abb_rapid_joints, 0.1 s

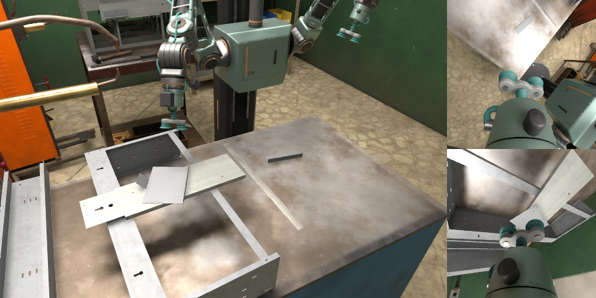R joints 153 22 -17 79 16 -42 4, 600 -573 1020, 37 -23 -90, 70 70 11, 40. L joints 153 7 38 71 17 -80 131, 545 54 1161, -1 -37 -93, -89 -42 18, 40. Torso joints 504. Camera 1335 -775 1492, -73 35 -58, 43 90 0
T_ROB_R: MoveAbsJ [153.3,21.7,-17.3,78.6,16.4,-41.8,4.4], vmax, fine, tool0;
T_ROB_R: g_MoveTo 40.0;
T_ROB_L: MoveAbsJ [153.3,7.4,38.3,71.2,17.2,-79.9,130.8], vmax, fine, tool0;
T_ROB_L: g_MoveTo 40.0;
Set_torso [504.0];

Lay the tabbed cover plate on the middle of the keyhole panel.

T_ROB_R: MoveAbsJ [156.8,20.5,-17.9,82.5,17.1,-41.3,4.2], vmax, fine, tool0;
T_ROB_L: MoveAbsJ [153.2,7.3,38.3,71.0,17.2,-79.9,130.8], vmax, fine, tool0;
